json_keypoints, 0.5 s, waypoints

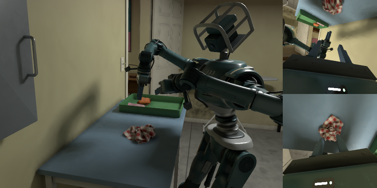R 434 -101 233, 14 -3 -99, -9 -100 2, 41. L 380 178 326, 16 -89 -43, 98 17 1, 55. Base. Camera 658 1111 561, -19 -95 -25, -98 19 2
{"right": {"points": [416.6, -97.6, 351.3, 436.5, -71.3, 232.0, 430.8, -131.6, 233.1]}, "left": {"points": [360.9, 285.0, 376.9, 417.2, 184.7, 326.2, 343.5, 171.7, 325.4]}, "base": [0.0, 0.0, 0.000]}

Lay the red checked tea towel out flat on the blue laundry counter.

{"right": {"points": [440.5, -111.6, 255.3, 441.3, -74.5, 136.0, 424.2, -141.9, 135.2]}, "left": {"points": [360.8, 284.9, 376.9, 417.1, 184.5, 326.3, 343.4, 171.6, 325.4]}, "base": [0.0, -0.1, 0.000]}
